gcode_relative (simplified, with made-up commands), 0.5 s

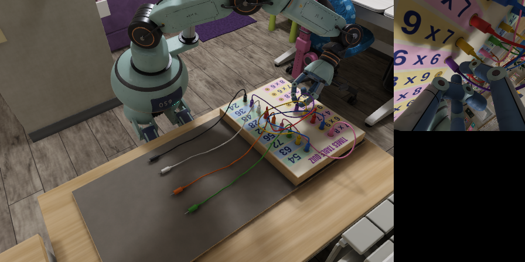R 456 287 84, 8 -74 -67, 6 -66 75, 19, tips 0 28 101, 12 2 144, -13 1 144. Base. Camera 948 -387 780, -61 34 -72, 54 84 -7

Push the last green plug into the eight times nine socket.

G91 G1 X0.0 Y0.0 Z0.0 A0.0 B0.0 C0.0 S19.5
M100 (index) -7.6 0.1 1.2
M100 (middle) 7.6 0.5 1.1
